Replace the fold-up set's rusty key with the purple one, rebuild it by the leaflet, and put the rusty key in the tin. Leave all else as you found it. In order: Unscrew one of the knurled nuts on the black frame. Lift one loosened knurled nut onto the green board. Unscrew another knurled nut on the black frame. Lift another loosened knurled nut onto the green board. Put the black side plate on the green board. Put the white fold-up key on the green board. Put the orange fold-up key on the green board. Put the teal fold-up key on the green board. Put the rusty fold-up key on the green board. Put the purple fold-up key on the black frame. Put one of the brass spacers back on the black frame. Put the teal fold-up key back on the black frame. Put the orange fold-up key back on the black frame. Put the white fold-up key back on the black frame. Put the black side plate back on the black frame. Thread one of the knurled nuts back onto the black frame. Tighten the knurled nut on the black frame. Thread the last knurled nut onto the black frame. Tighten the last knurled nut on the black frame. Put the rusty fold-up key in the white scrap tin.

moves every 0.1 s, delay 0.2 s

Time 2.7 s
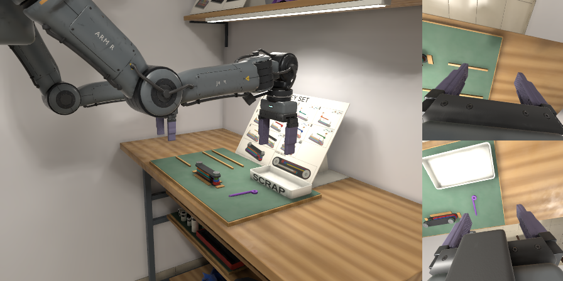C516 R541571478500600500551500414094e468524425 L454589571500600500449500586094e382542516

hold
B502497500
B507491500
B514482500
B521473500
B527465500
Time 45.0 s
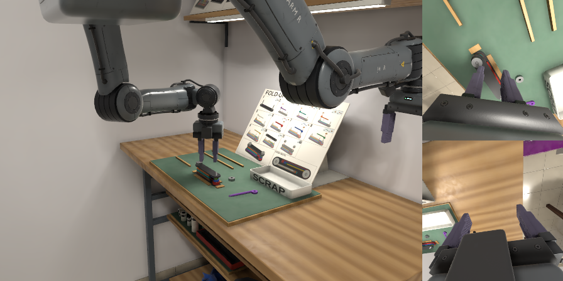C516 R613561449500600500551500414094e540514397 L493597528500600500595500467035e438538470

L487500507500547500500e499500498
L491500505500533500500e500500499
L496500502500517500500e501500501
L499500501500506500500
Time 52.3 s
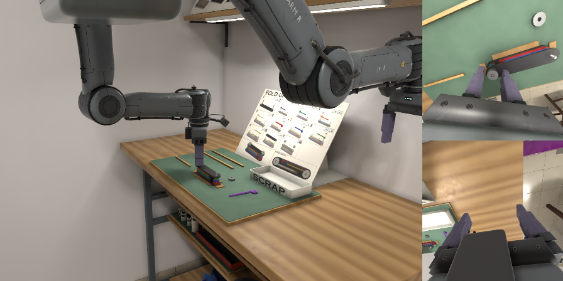C516 R613561449500600500551500414094e540514397 L487601532500600500482500402035e428538467

L500500500500554500500
L500500500500554500500
L500500500499554500500
L500500500499554500500
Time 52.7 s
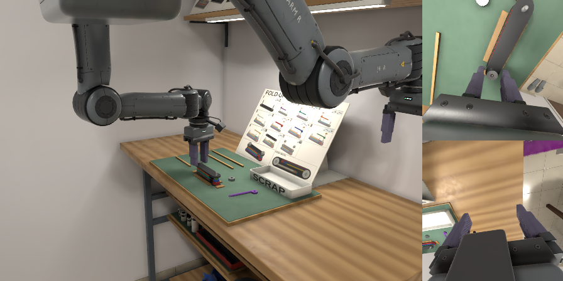C516 R613561449500600500551500414094e540514397 L487601532500600501415500448035e426538466

L501500500500554499500
L500500500500554499500
L500500500500554500500
L500500500500554500500
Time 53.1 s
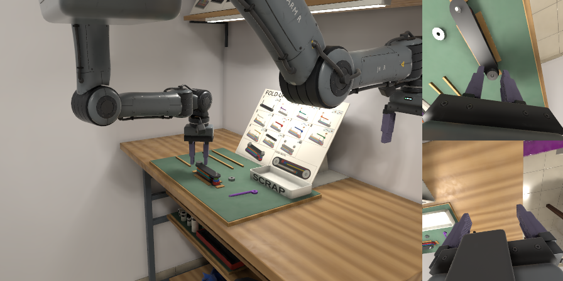C516 R613561449500600500551500414094e540514397 L487601532500600500404500528035e426538465

L500499500500554500500
L500500500500554500500
L500500500500554500500
L500500500500554500500
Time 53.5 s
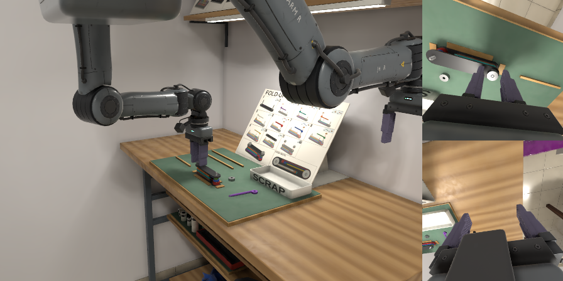C516 R613561449500600500551500414094e540514397 L487601532500600500456500590035e428538466

L500500501500554501500e510500512
L500500501500554501500
L500500501499554500500
L500500499499554500500
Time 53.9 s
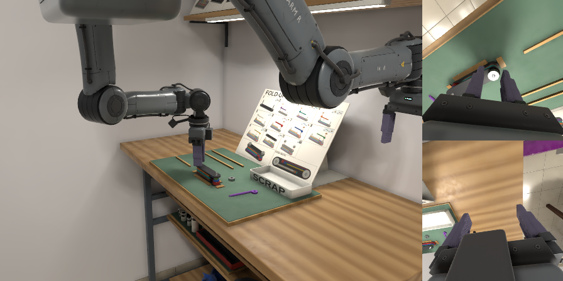C516 R613561449500600500551500414094e540515397 L487601532500600501538499593035e431539471

L501500499500554500500e503499505
L500500500500554500500e500499500
L499500499500554500500e501499500
L500500500500554500500e501500500
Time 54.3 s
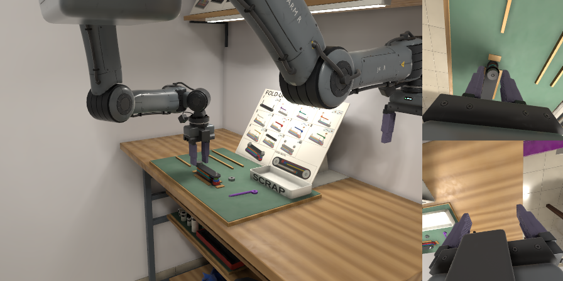C516 R613561449500600500551500414094e540514397 L487601532500600500594500534035e432538473

L500500501500554500500e500500499
L500500500500554500500e500499500
L500500500500550500500e500499501
L500500500500531500500
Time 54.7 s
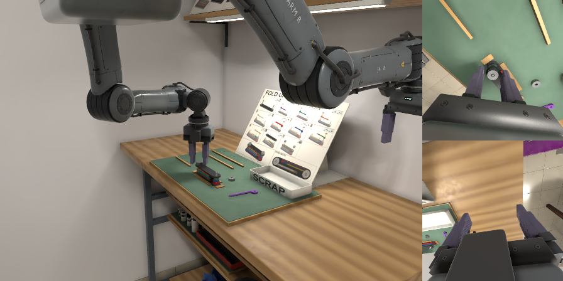C516 R613561449500600500551500414094e540514397 L487601532500600500583500445035e433538473

L500500500500511500500
hold
L500500500500500500482
hold
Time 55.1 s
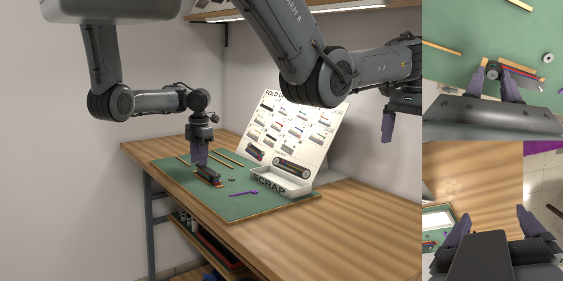C516 R613561449500600500551500414094e540514397 L487601532500600500564500424035e433538474

hold
hold
hold
hold
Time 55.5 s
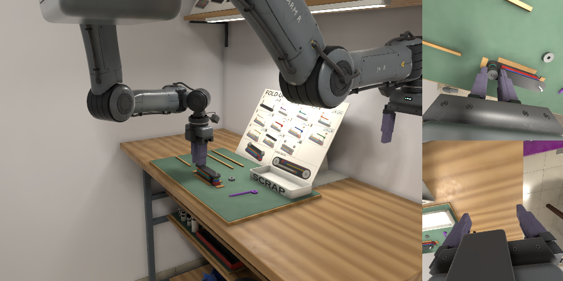C516 R613561449500600500551500414094e540514397 L487601532500600500565500424021e433538474

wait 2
L500499500500477500500
L500499500500453500500
L500500500500446500500
L500500500500446500500
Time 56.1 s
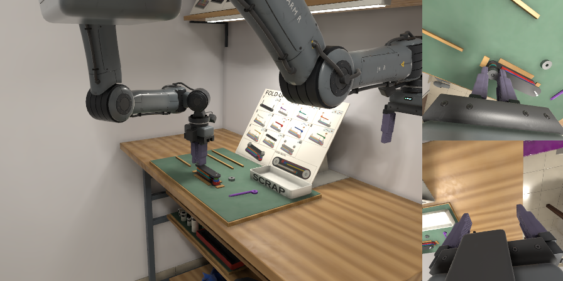C516 R613561449500600500551500414094e540514397 L487601532500600500587500451021e432538471

L500499500500446500500
L500499501500446500500
L500500501500446500500
L500499500500446500500
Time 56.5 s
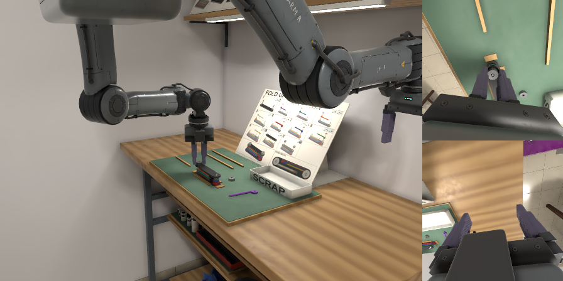C516 R613561449500600500551500414094e540514397 L487601532500600499595500531021e429538467

L500499500500446501500
L500500500500446501500
L499500500500446500500
L499500500500446500500
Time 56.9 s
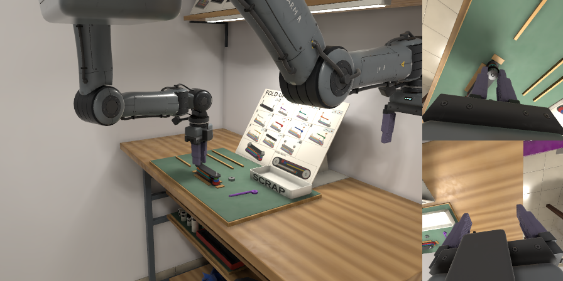C516 R613561449500600500551500414094e540514397 L487601532500600500540500592021e427538466

L499500499500446500500
L500500499500446500500
L500500499499446500500
L500500499499446500500
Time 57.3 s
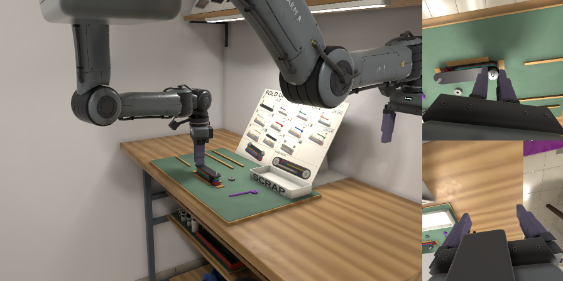C516 R613561449500600500551500414094e540514397 L487601532501600501459500591021e426538465

L500500499499446500500
L500500499500446500500
L500500499500446501500
L501500498499446500500
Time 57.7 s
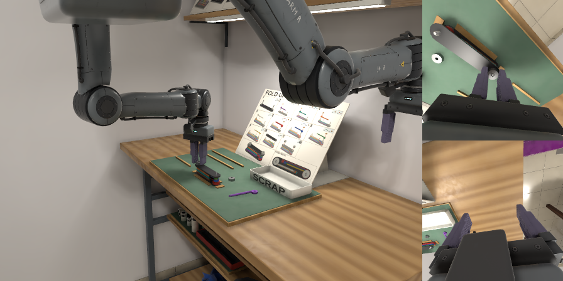C516 R613561449500600500551500414094e540514397 L487601532501600501405500530021e427538466

L501500498499446500500
L501500499500446500500
L501500499500447500500e511500511
L501500499500447500500
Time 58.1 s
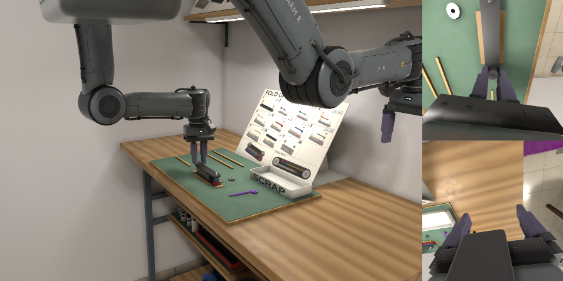C516 R613561449500600500551500414094e540514397 L487601532500600501414500450021e429538469

L501500499499446500500
L501500499499446500500e505499504
L501500499500446500500e500500500
L500500499500446500500e500500500
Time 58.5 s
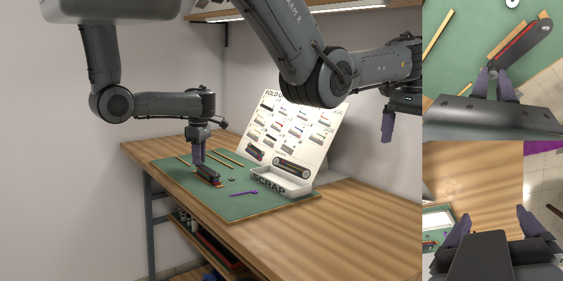C516 R614561449500600500551500414094e540514397 L487601532500600500479500402021e433538473

L501500500500445500500e500500500
L501500500500446500500e499500500
L500500500501446500500e500500499
L500500500500449500514e501500500
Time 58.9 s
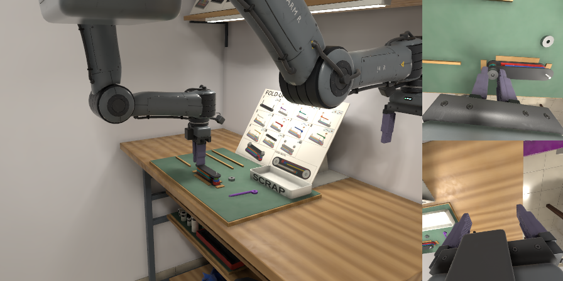C516 R613561449500600500551500414094e540514397 L487601532500600500558500419021e433538473

L500500500500469500500
L500500500500490500500
hold
hold
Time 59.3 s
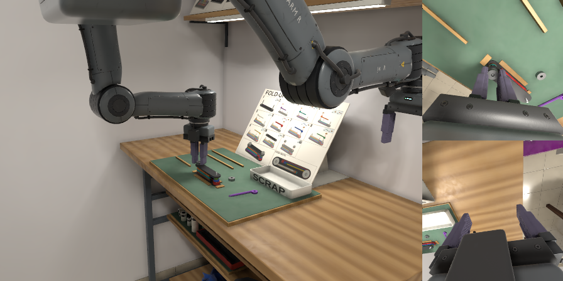C516 R613561449500600500551500414094e540514397 L487601532500600500589500455021e434538473

hold
hold
hold
hold
hold
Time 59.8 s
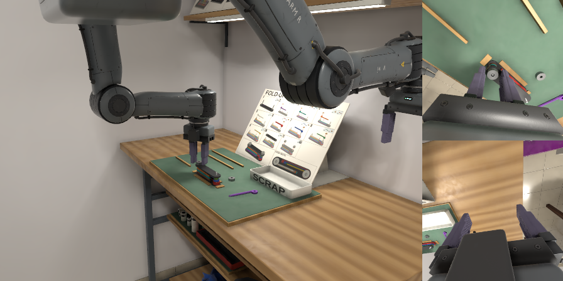C516 R613561449500600500551500414094e540514397 L487601532500600500589500455035e434538473

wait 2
L500500500500523500500
L500500500500546500500
L499500500500554500500
L500499501500554500500
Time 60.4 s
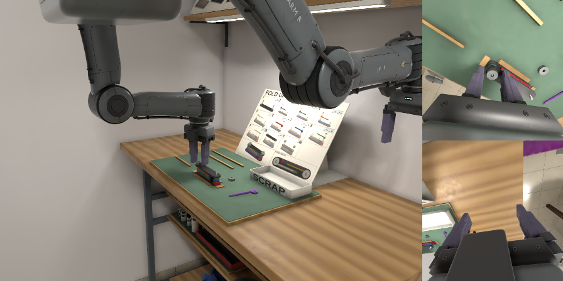C516 R613561449500600500551500414094e540514397 L487601532500600500561500421035e432539472

L500500500500554500500
L500500500500554499500
L500500500500554499500
L501500500500554499500
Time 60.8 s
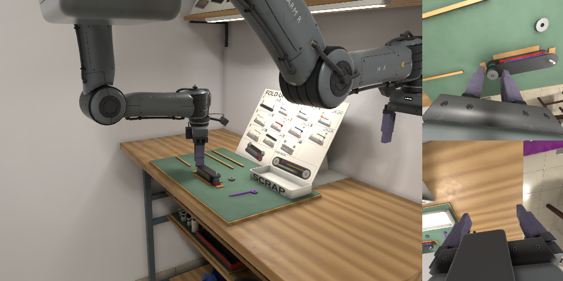C516 R613561449500600500551500414094e540514397 L487601532499600500492500400035e428539469

L500500500500554500500
L499500500500554500500
L500500500500553500500
L501500500500554499500
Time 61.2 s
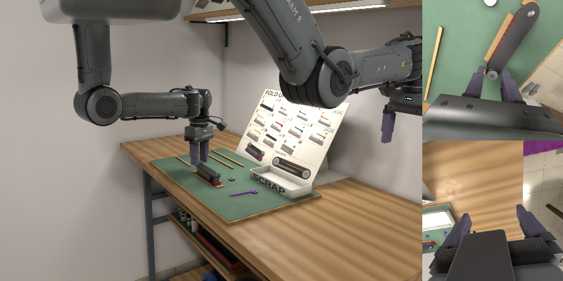C516 R613561449500600500551500414094e540514397 L487601532500600500415500447035e426539466

L500500500500554499500
L500500500500554500500
L500500500500554500500
L500500500500554500500
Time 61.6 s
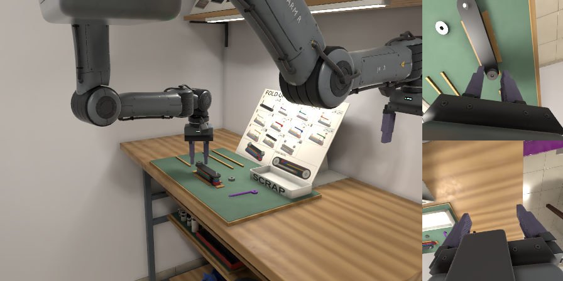C516 R613561449500600500551500414094e540514397 L487601532500600500402500518035e426538465

L500500500500554500500
L500500500500554500500
L500500500500554500500
L500500500500553500500
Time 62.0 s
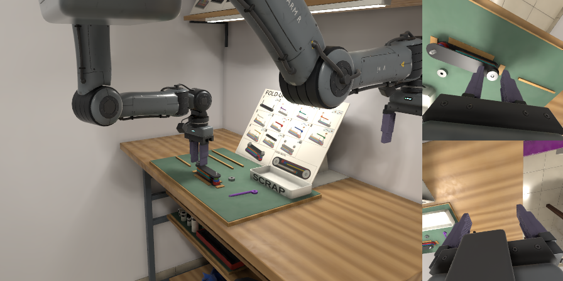C516 R613561449500600500551500414094e540514397 L487601532500600500457500590035e427539466

L500499500500554501500e510500510
L500499501500554501500
L500500501499554500500
L500501500499554500500
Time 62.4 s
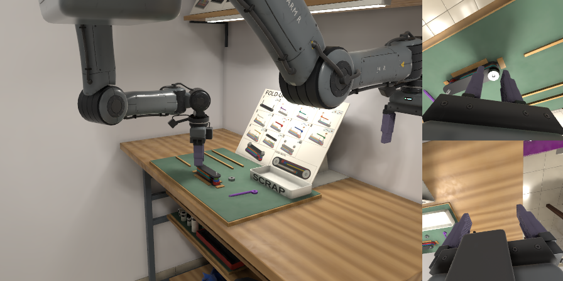C516 R613561449500600500551500414094e540515397 L487600532500600501538499593035e430539469

L500500499500554500500
L500500500500554500500e503499505
L500500500500554500500e501499500
L500500499500554500500e501499500
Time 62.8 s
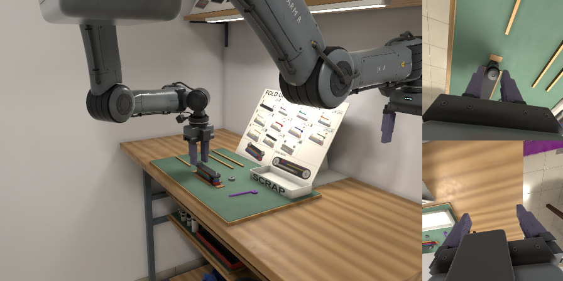C516 R613561449500600500551500414094e540514397 L487600532500600500590500544035e433538473

L500500500500554500500e501500500
L500500501500554500500e500500499
L500500500500555500500e500500499
L500500499500551500500e500500501
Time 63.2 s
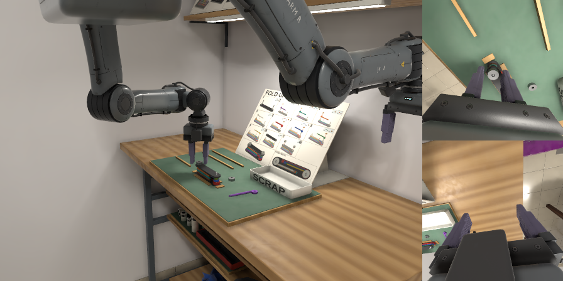C516 R613561449500600500551500414094e540514397 L487601532500600500593500463035e433538473

L501500500500531500500
L501500501500510500500
L500500500
L499500500500500500482
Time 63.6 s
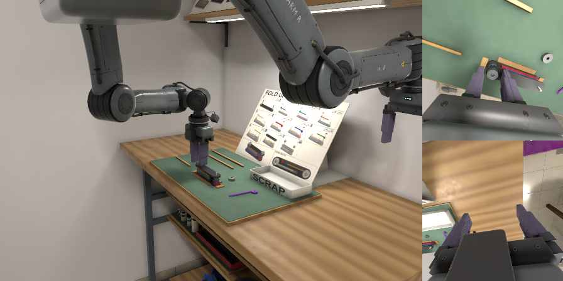C516 R613561449500600500551500414094e540514397 L487601532500600500565500424035e433538474

hold
hold
hold
hold
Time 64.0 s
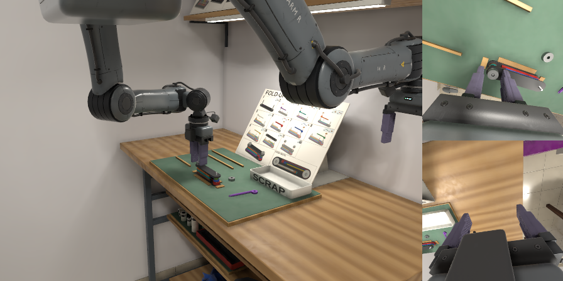C516 R613561449500600500551500414094e540514397 L487601532500600500565500424027e433538474

L500500500
hold
hold
L500500500500477500500
L500500500500453500500
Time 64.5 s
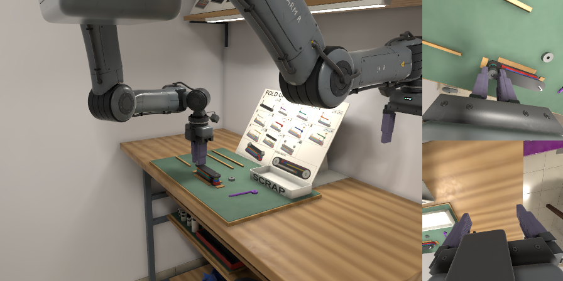C516 R613561449500600500551500414094e540514397 L487601532500600500568500427021e434538474

L500500500500446500500
L500500500500446500500
L500500500500446500500
L500500500500446501500
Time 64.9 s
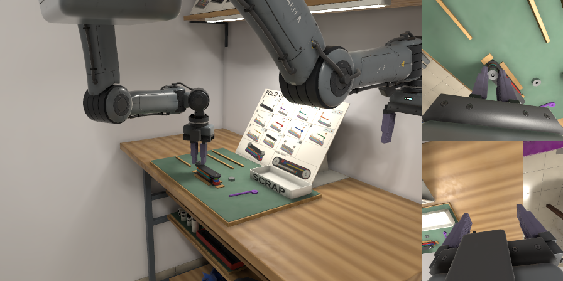C516 R613561449500600500551500414094e540514397 L487601532500600499600500490021e431538469

L500500500500446501500
L500500500501446500500
L499500500500446500500
L499500500500446500500
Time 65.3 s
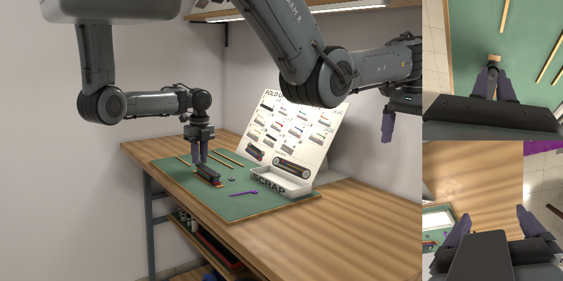C516 R613561449500600500551500414094e540514397 L487601532500600500574500567021e428538466

L500500500500446500500
L500500500500446500500
L500500500500446500500
L500500499500446500500
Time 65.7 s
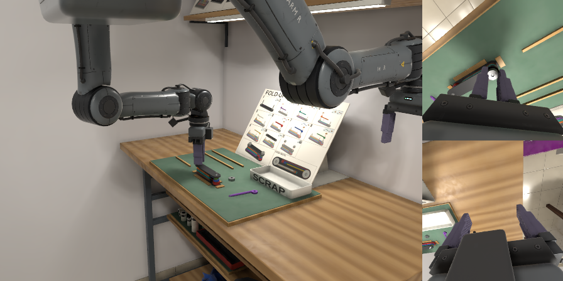C516 R613561449500600500551500414094e540514397 L487600532500600500500500600021e426538465

L500500499500446500500
L500500499500446500500
L500500499500446500500
L500500499500446500500
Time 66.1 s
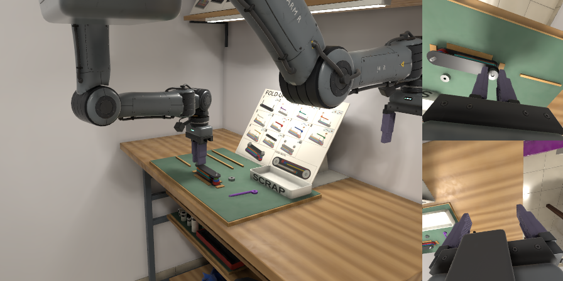C516 R613561449500600500551500414094e540514397 L487600532500600500425500567021e426538466

L500500499499446500500
L500500499499446500500
L500500499500446500500e509500509
L500500499500446500500
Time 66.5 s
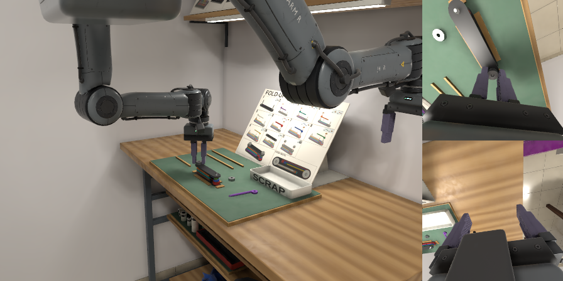C516 R613561449500600500551500414094e540514397 L487600532500600500401500489021e427539468

L501500499500446500500
L501500500500446500500
L501500499500446500500
L500500499500446499500e504500502
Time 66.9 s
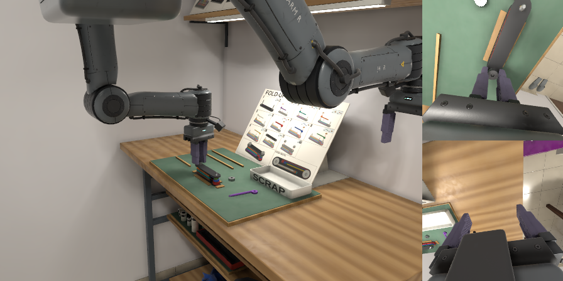C516 R613561449500600500551500414094e540514397 L487600532500600500441500419021e432538472

L500500500500446499500e499500498
L500500499500446500500e499500500
L500500500500446500500e500499500
L500500500500446500500e500500499
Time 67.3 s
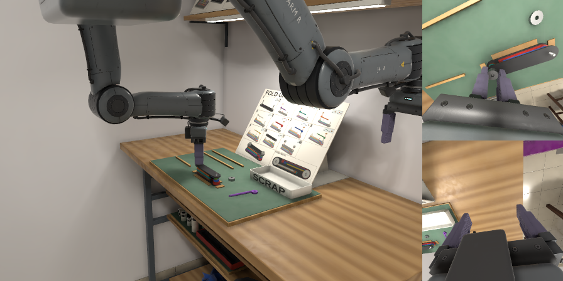C516 R613561449500600500551500414094e540514397 L487600532500600500520500402021e433538473

L500500500500446500500e500500500
L500500500500449500514e500500501
L500500500500468500500
hold
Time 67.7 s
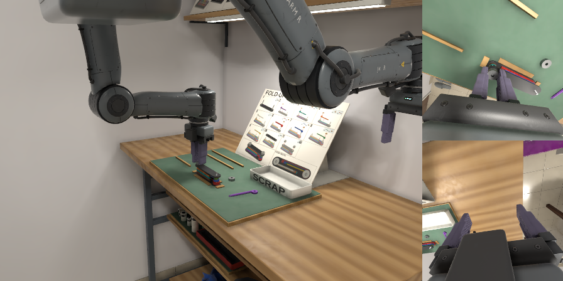C516 R613561449500600500551500414094e540514397 L487600532500600500585500447021e433538473

hold
L500500500500500500500
hold
hold
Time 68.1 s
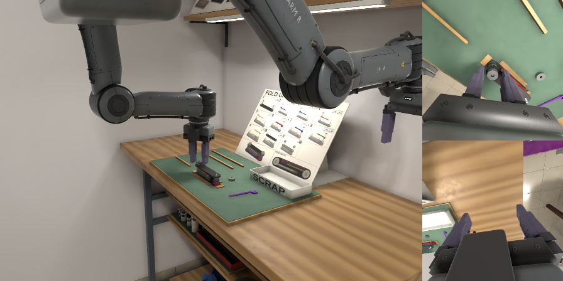C516 R613561449500600500551500414094e540514397 L487600532500600500590500456035e434538473

hold
L500500500500523500500
L500500500500547500500
L499500500500554500500
L500499500500554500500
L500500500500554500500
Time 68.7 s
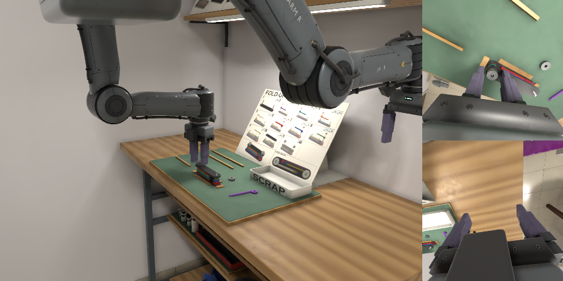C516 R613561449500600500551500414094e540514397 L487600532500600500552500415035e430539471

L500500500500554499500
L500500500500554499500
L501500500500554500500
L500500500500554500500
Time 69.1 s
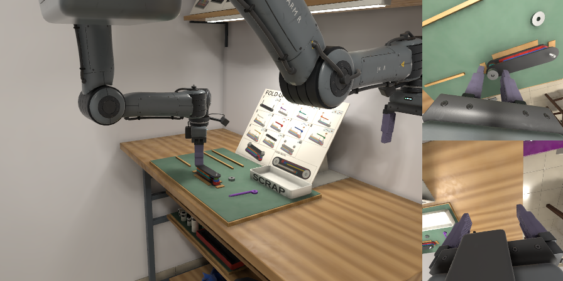C516 R613561449500600500551500414094e540514397 L487600532500600500472500404035e427539468

L499500500500553500500
L500500499500554500500
L501500500500554499500
L501500500499554499500
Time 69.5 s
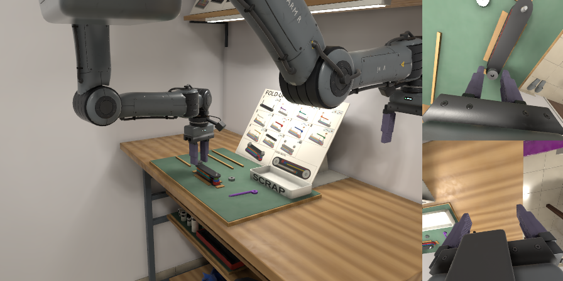C516 R613561449500600500551500414094e540514397 L487600532499600500415500447035e426539466

L500500500499554500500
L500500500500554500500
L500500500500554500500
L500500500500554500500
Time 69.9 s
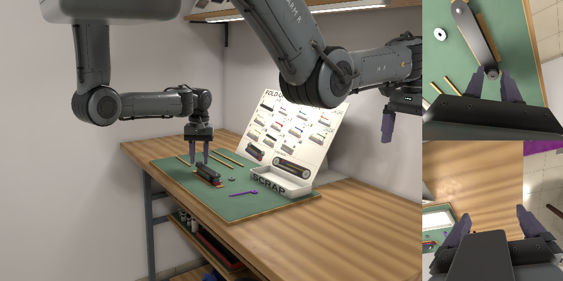C516 R613561449500600500551500414094e540514397 L487600532500600500404500528035e426539465

L500500500500554500500
L500500500500554500500
L500500500500554500500e509500507
L500500500500554500500
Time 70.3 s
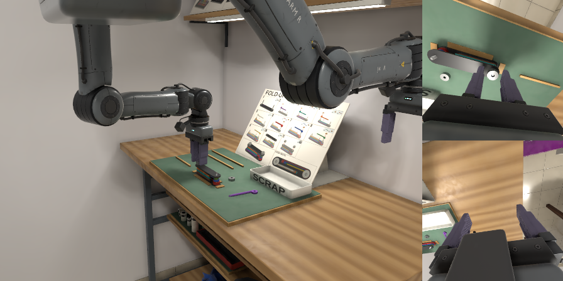C516 R613561449500600500551500414094e540514397 L487600532500600500456500590035e428539466

L500500501500554500500
L500500500499554500500
L500500500499554500500
L500500500500554500500
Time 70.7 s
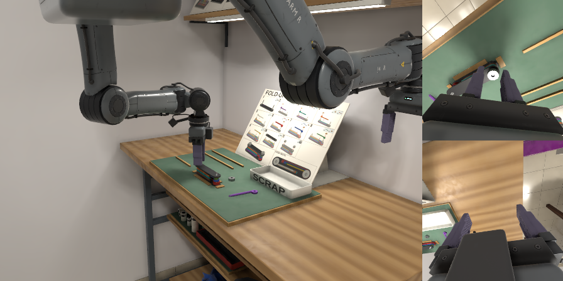C516 R613561449500600500551500414094e540514397 L487600532500600500538500593035e432539470

L499500501500554500500e502499506
L500500500500554500500e501499501
L501500498500554500500e501500500
L501500500500554500500e500500499
